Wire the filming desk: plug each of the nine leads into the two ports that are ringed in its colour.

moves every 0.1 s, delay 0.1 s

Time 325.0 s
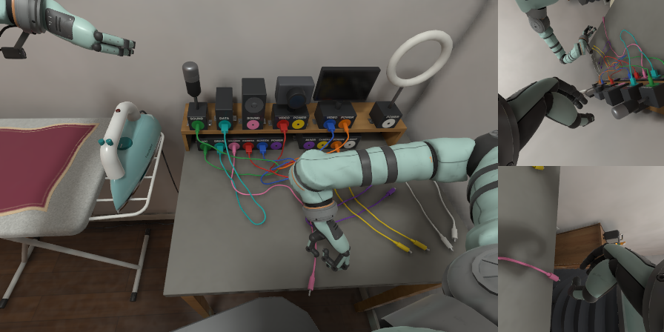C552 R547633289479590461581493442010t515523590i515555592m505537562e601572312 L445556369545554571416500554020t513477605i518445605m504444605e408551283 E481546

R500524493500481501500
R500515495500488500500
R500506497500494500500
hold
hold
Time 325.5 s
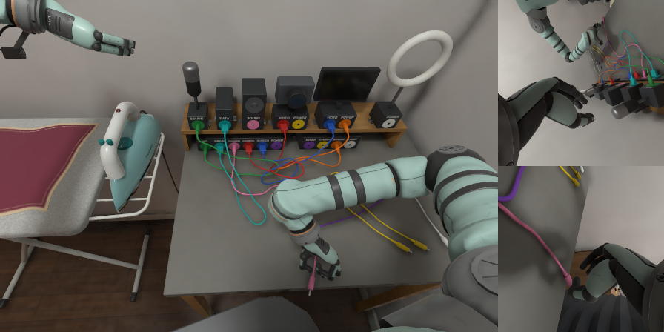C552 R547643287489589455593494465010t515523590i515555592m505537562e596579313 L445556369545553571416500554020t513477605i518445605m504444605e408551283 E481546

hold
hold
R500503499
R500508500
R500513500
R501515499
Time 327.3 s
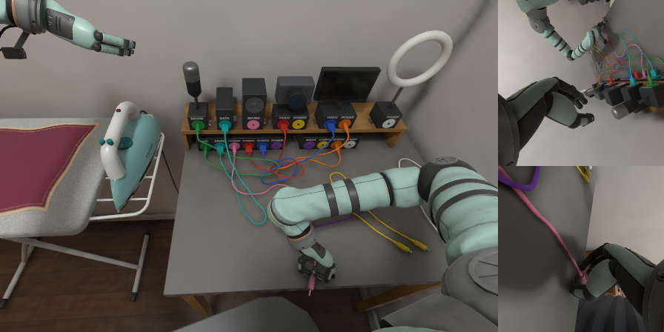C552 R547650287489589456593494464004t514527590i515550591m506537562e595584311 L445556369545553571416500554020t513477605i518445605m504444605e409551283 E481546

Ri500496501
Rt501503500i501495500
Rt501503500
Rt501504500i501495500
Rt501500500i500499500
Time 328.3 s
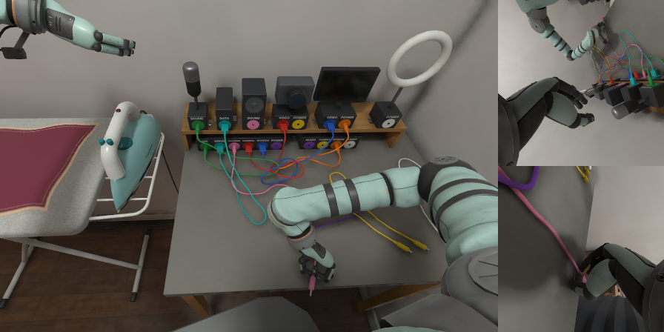C552 R547650287489589455593494464000t514531590i516546591m506537559e595583311 L445556369545553571416500554020t513477605i518445605m504444605e408551283 E481546

R500477499t501503498i500496498
R500478499t501502499i500497499m500500497
R500483499
R500490499
Rm500500501
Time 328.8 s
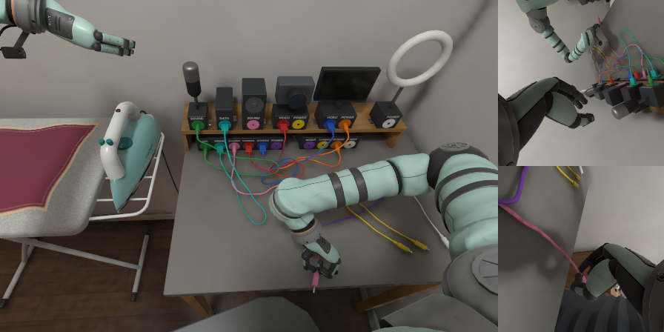C552 R547641287489589456593494464000t515530590i516545592m506537555e596577314 L445556369545553571416500554020t513477605i518445605m504444605e408551283 E481546

hold
hold
hold
R496496506500504500500
R492492514501508500500
R487487526501513500500
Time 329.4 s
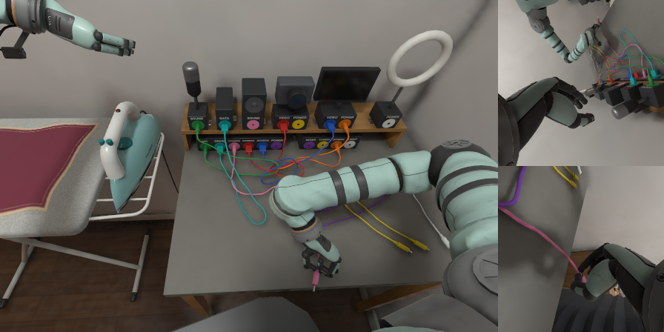C552 R545639290486589457591494459000t515530590i516545592m506537556e596575315 L445556369545553571416500554020t513477605i518445605m504444605e408551283 E481546

R483483536501517500500
R480479542501520500500
R478479544502521500500t500504499
R476479543502523499500i501496498m500500499
R475480541502524499500t501505498m500500498
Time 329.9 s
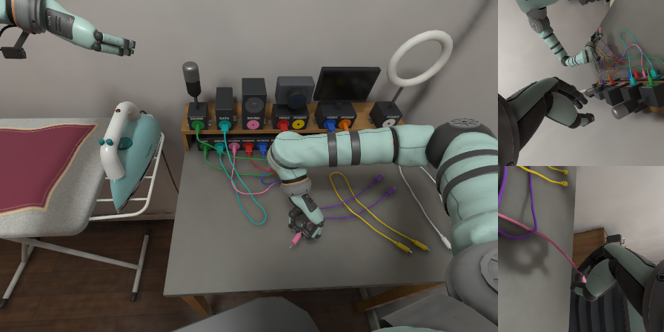C552 R535630311474590465572494431000t514530590i516545592m506537556e592566320 L445556369545554571416500554020t513477605i518445605m504444605e408551282 E481546

R473483540502525500500i501495497
R471485538502527499500t501506497i501494496m500501498
R470486536502528499500i501494497
R470488534501529499500m500501498
R476490531501529499500
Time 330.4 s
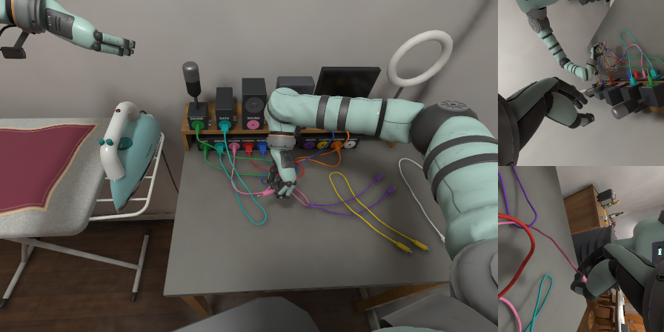C552 R519622333463591483530495405000t515531590i516545592m506538554e584564324 L445556369545554571416500554020t513477605i518445605m504444605e408551282 E481546

R482492527501529499500
R490495523501529498500
R496498519501528498500
R499499518500528498500
R499499517500529498500
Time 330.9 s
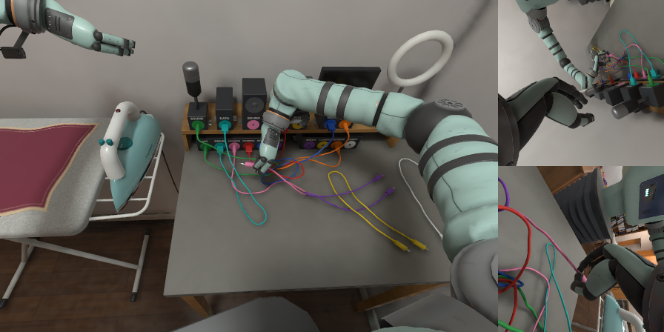C552 R512620349464593506471495404000t515531590i517545592m506538552e586564323 L445556369545553571416500554020t513477605i518445605m504444605e408551282 E481546

R499498517500529499500e512496496
R499498517500528499500
R498498518500528498500
R498499518500529498500
R498498518500529498500
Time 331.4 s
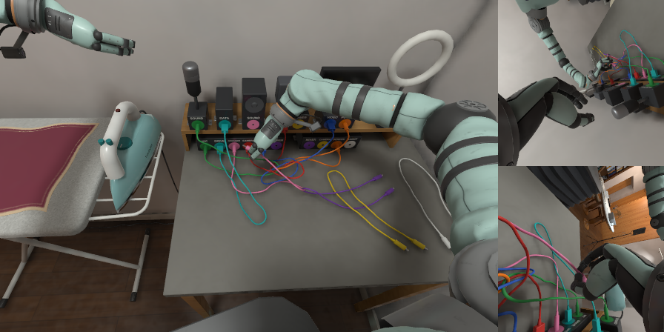C552 R512620359474594522429496430000t515531590i517545592m506538552e592562321 L445555369545554571416500554020t513477605i518445605m504444605e408551282 E481546

R498498518500528498500
R498499517500527499500
R498501516500527499500e498490503
R498502515500525499500e495488505
R499504514499523499500
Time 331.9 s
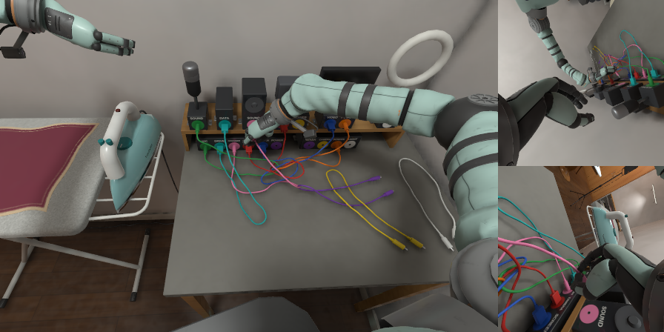C552 R512621370491595530403499475000t515531590i517545592m506538552e592557322 L445555369545554571416500554020t513477605i518445605m504444605e408551282 E481546

R499503510499517499500
R499501505500510500500
R499500501500505500500t501504499i500496498
R500499499t501502499i500497498m500499502
Rm500499503
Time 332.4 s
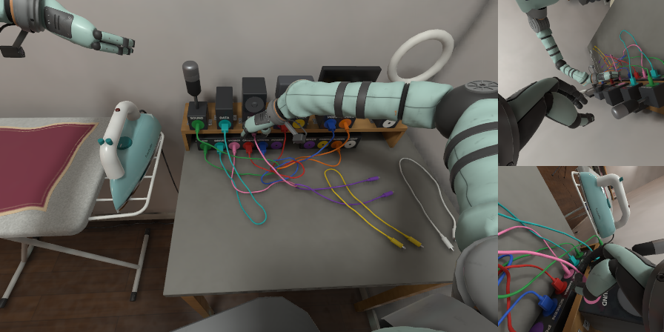C552 R512622374498595530400499498000t515530591i516545592m506538553e591554323 L445555368545553571416500554020t513477605i518445605m504444605e408550282 E481546

Rt500503499
R500498499501500500500m500500502
R499498501501502500500
R499498503501504500500
R499498505502504500500
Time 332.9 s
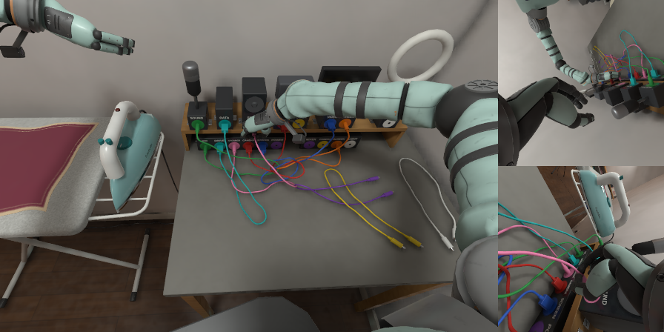C552 R512622375499595531400499501000t514530591i516545592m506537556e590554323 L445555368545554571416500554020t513477605i518445605m504444605e408550282 E481546

R499499505
R499500505
R500500505
R500499504
R500498503
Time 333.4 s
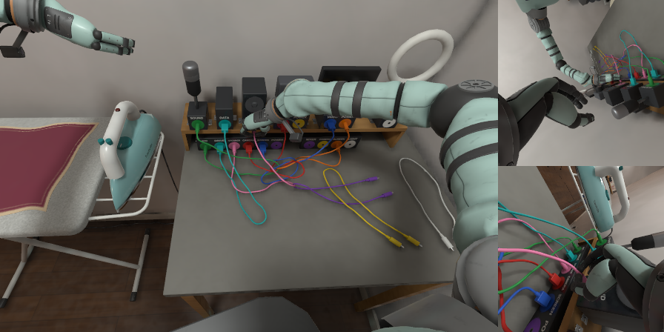C552 R511623378500595532400499502000t515530591i516545592m506537556e589555324 L445555369545553571416500554020t513477605i518445605m504444605e408550282 E481546

Rt500505498i500496498
R500498502t500505498m500500499
Rt500506497i501495497m500500498
Ri501494497
Rm500500498
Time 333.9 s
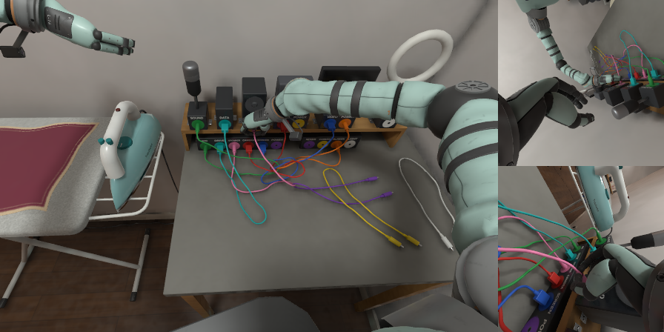C552 R512623379500595532400499502000t515531590i516545592m506537554e589555324 L445555369545553571416500554020t513477605i518445605m504444605e408550282 E481546

hold
hold
R500498501
R499498502
R499498505
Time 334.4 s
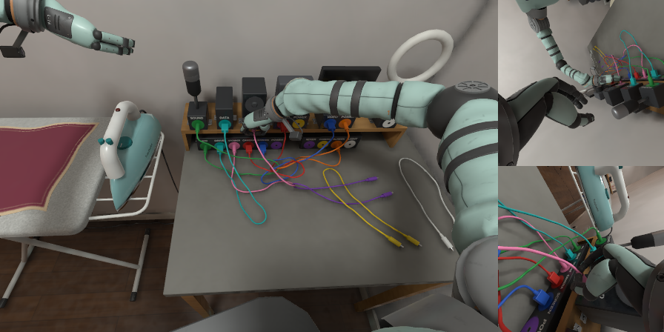C552 R511623379500595532400499502000t515530590i516545592m506537553e588556324 L445555369545553571416500554020t513477605i518445605m504444605e408550283 E481546

R500499507
R501499509
R501498510
hold
R501499506500501500500
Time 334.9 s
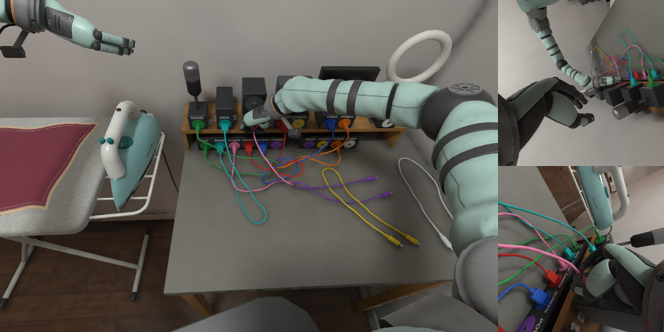C552 R511623382500595532400499502000t515530590i516544591m506537553e587557325 L445555369545553571416500554020t513477605i518445605m504444605e409550284 E481546

hold
hold
R501499503
R501499500
R501499498
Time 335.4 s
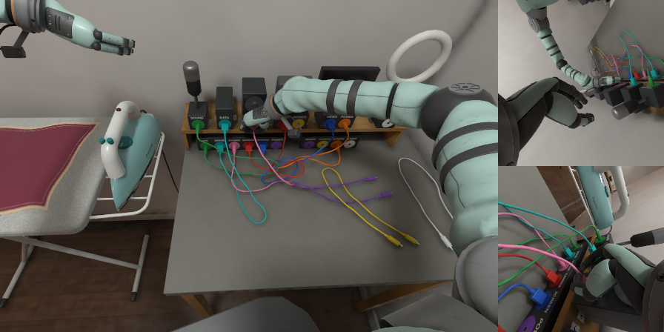C552 R511623381500595532400499503000t515530590i516544591m506537553e587556325 L445555369545553571416500554020t513477605i518445605m504444605e409550283 E481546

R501499496
hold
hold
R500499497
hold
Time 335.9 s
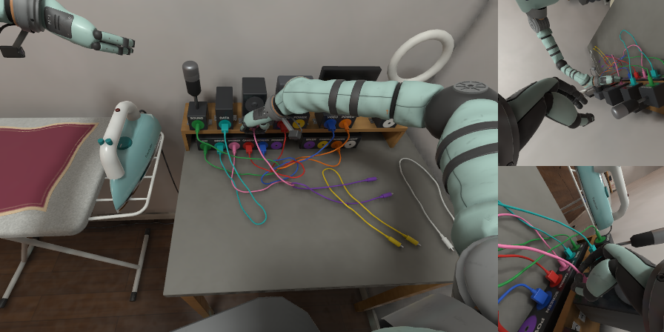C552 R511623380500595532400499503000t514530590i516544592m506537553e588556324 L445555368545554571416500554020t513477605i518445605m504444605e408550282 E481546

hold
Rt501503499i500499498m500500502
R500498498t501497500i499506499m500500505
Rt501494501i499510500m500499508
Rt501493501i499510501
Rt500495500i499506500m499500504
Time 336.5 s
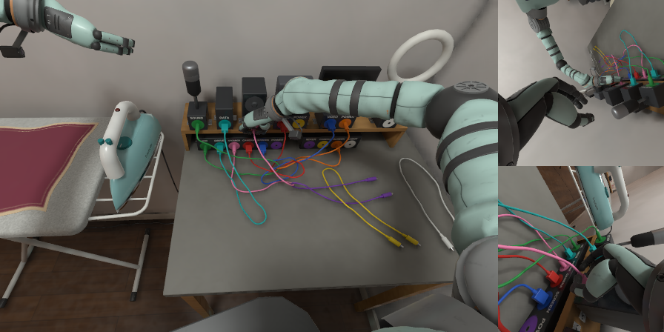C552 R511623380500595532400499503007t514526591i515553592m506536560e588556324 L445555368545554571416500554020t513477605i518445605m504444605e408551282 E481546

Ri500502500
hold
R500497498m500500501
R500494496
R502490492
R506486482500501500500
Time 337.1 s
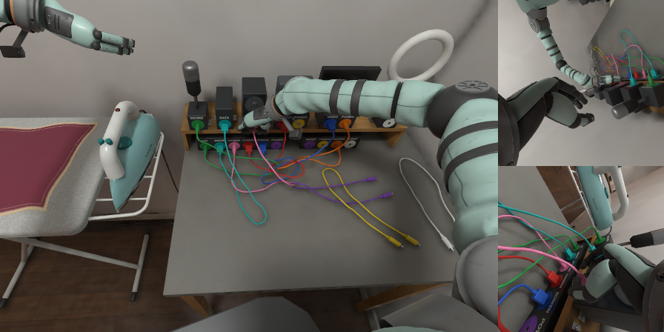C552 R512621379500595532400499503010t514523590i515556592m505536562e589554323 L445555368545554571416500554020t513477605i518445605m504444605e408550282 E481546

R511484472500502500500
R517485463501503500500e525478487
R524488458501504500500
R533492466501508500500
R541497478501511500500
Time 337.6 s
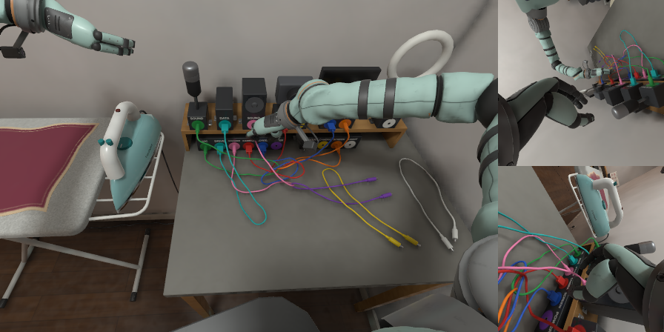C552 R521615362502594534400499509010t514523590i515556592m505536562e605544314 L445555369545553571416500554020t513477605i518445605m504444605e408551282 E481546

R548500488501514500500
R553502495502516499500
R554502498503516499500
R554502498503516499500
R554503498503516499500
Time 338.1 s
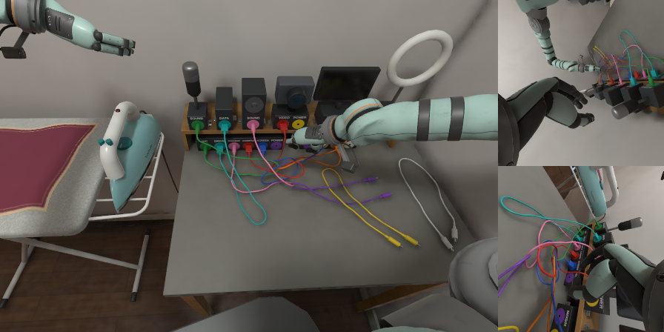C552 R552616358513592536408498539010t514523590i515556592m505536562e620539298 L445556369545554571416500554020t513477605i518445605m504444605e408551282 E481546

R554503498503517499500
R554502498503517499500
R554502498503516499500
R553503498503517499500
R551504498503517499500
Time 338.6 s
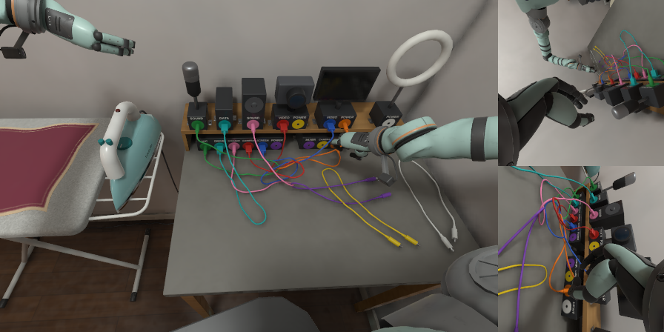C552 R579618358524591535422497563010t514523590i515556592m505536562e626532285 L445556369545554571416500554020t513477605i518445605m504444605e408551283 E481546

R542511499503518499500
R531519499503520498500
R520528500503523497500
R511533500503524497500
R505535500503523496500e495539520
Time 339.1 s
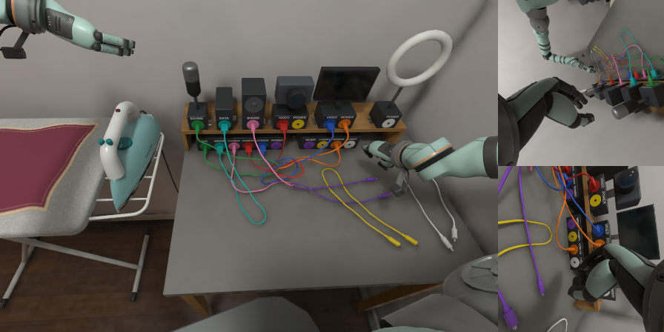C552 R598629358539588528451494587010t514523590i515556592m505536562e626540287 L445556369545554571416500554020t513477605i518445605m504444605e408551283 E481546

R503534499503522496500
R502525500502517497500
R501515499501511498500
R499506498
R499501498
